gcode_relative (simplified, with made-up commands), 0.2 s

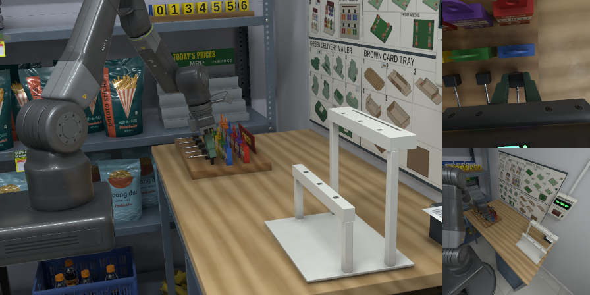R 470 273 65, 17 0 -99, 0 -100 0, 23. Base. Camera 200 -1248 504, 19 95 -27, 98 -21 -6

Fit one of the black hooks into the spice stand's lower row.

G91 G1 X1.8 Y-9.5 Z17.3 A0.0 B0.0 C0.0 S0.4
